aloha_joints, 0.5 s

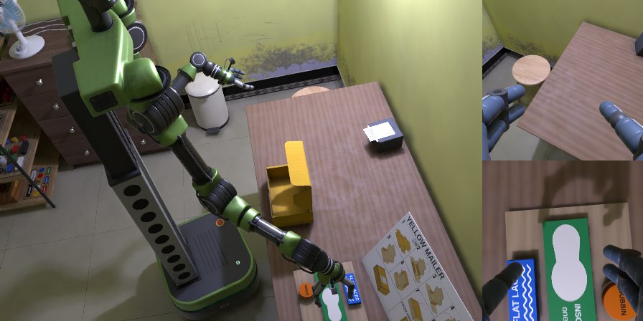R joints 58 15 68 21 -43 120, 380 -713 843, -9 -33 -94, -96 26 0, 90, tips 0 -54 145, 12 53 147, -12 53 147. L joints 24 -18 124 55 -80 54, 492 267 1028, 75 5 -66, 7 -100 1, 84, tips 0 51 146, 12 -50 147, -12 -50 147. Torso joints 743. Base. Camera 87 -1226 2339, 12 63 -77, 91 -37 -16
[0.428, -0.312, 2.159, 0.967, -1.399, 0.950, 0.67, 0.000, 0.051, 0.146, 0.012, -0.050, 0.147, -0.012, -0.050, 0.147, 1.009, 0.268, 1.181, 0.367, -0.745, 2.092, 0.71, 0.000, -0.054, 0.145, 0.012, 0.053, 0.147, -0.012, 0.053, 0.147, 0.743, 0.000, 0.000, 0.000]

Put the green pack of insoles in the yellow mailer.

[0.427, -0.312, 2.159, 0.966, -1.399, 0.950, 0.67, 0.000, 0.051, 0.146, 0.012, -0.050, 0.147, -0.012, -0.050, 0.147, 1.039, 0.318, 1.014, 0.445, -0.649, 1.985, 0.72, 0.000, -0.055, 0.146, 0.012, 0.053, 0.147, -0.012, 0.053, 0.147, 0.743, 0.000, 0.000, 0.000]
